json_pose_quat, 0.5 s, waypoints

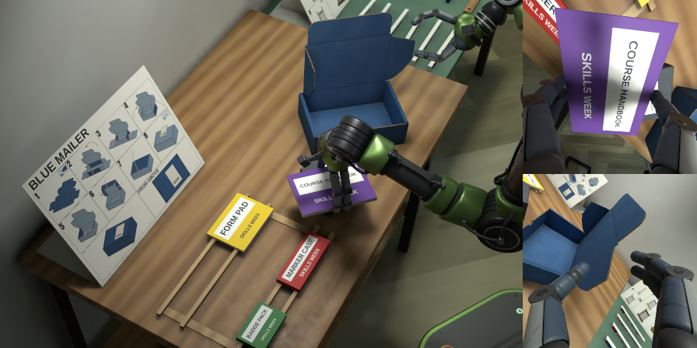R 632 13 224, 54 81 -21, 62 -22 75, 59, tips 0 -39 145, 12 37 146, -12 38 146. L 411 409 118, -1 0 -100, 97 -23 -1, 115, tips 0 66 146, 12 -66 147, -12 -66 147. Base. Camera -458 1082 1444, 56 -32 -76, -50 -87 0
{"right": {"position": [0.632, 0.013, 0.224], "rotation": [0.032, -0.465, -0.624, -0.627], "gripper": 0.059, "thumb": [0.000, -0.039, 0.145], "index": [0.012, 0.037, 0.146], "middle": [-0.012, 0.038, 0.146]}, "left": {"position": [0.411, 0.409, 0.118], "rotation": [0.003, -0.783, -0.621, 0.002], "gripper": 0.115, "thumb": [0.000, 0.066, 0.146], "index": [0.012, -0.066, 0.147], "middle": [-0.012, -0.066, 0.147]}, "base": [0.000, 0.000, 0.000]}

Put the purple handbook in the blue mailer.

{"right": {"position": [0.648, 0.012, 0.240], "rotation": [0.056, -0.337, -0.651, -0.677], "gripper": 0.060}, "left": {"position": [0.494, 0.291, 0.121], "rotation": [0.000, -0.802, -0.598, 0.000], "gripper": 0.100, "thumb": [0.000, 0.052, 0.149], "index": [0.012, -0.053, 0.149], "middle": [-0.012, -0.054, 0.149]}}
